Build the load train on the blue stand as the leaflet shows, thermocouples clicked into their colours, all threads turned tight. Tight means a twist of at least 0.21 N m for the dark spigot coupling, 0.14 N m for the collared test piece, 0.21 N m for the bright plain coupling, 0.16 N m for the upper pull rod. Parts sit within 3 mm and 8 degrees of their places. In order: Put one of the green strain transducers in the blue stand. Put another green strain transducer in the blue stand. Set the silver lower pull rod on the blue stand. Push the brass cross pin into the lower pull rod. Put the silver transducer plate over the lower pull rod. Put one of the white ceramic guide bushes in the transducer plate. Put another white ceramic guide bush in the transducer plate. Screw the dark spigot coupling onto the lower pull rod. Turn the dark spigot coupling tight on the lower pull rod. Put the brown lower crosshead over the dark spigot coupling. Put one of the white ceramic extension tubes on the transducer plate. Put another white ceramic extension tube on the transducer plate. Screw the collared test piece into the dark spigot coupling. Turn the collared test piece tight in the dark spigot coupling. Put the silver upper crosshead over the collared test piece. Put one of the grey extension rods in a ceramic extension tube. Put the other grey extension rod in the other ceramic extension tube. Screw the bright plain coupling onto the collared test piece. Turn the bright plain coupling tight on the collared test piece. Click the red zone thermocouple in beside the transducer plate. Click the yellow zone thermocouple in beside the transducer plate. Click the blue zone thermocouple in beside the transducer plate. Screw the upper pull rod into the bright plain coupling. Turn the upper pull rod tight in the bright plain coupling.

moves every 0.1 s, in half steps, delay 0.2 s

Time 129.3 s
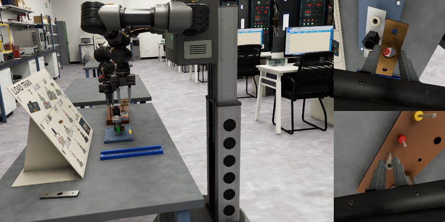C515 R412603691500600500558500582015e430499738 L447581609499600500599501514035e433486556

hold
L480500498
L459502494502502499500
L450502492
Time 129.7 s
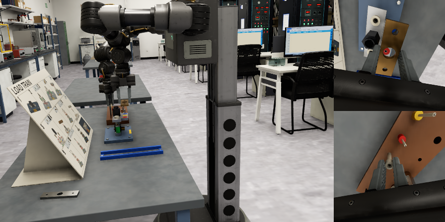C515 R412603691500600500558500582015e430499738 L446581609499600500599501514035e433486556

L454502491502500499500
L472504494
L489506499500500500500
L500508503
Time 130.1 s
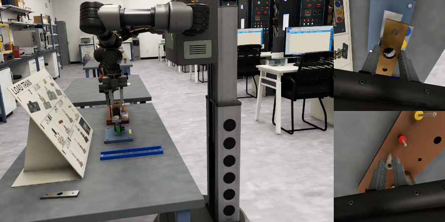C515 R412603691500600500558500582015e430499738 L437582607501600501599499514035e433486552

L501506502
L502508499
L500508500
L500510500
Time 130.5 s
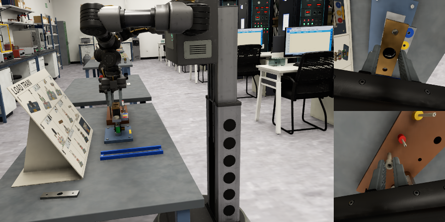C515 R412603691500600500558500582015e430499738 L436583608501600501599499513035e433488552

L500510500
hold
hold
hold
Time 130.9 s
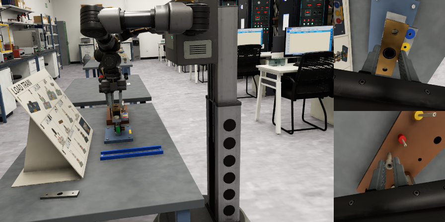C515 R412603691500600500558500582015e430499738 L436586607500600501599499513035e433489552

L503502500500500500512
hold
hold
hold
R500498500 L499496498
